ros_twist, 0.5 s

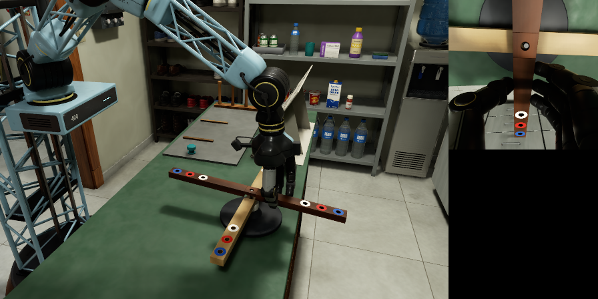R 860 -242 93, 11 2 -99, 17 99 3, 25, tips 0 -26 176, 30 22 178, 0 23 178, -30 23 178. Base. Camera 883 -958 574, -19 87 -45, 98 21 0

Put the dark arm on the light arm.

twist: {linear: {x: 0.000, y: 0.001, z: -0.021}, angular: {x: 0.00, y: 0.00, z: 0.00}}
gripper: {position: 0.010}
thumb: {thumb_x: 0.000, thumb_y: 0.002, thumb_z: -0.001}
index: {index_x: 0.000, index_y: 0.000, index_z: 0.000}
middle: {middle_x: 0.000, middle_y: -0.003, middle_z: -0.002}
ring: {ring_x: 0.000, ring_y: 0.004, ring_z: 0.000}
cmd_vel: {linear: {x: 0.000, y: 0.000}, angular: {z: 0.000}}
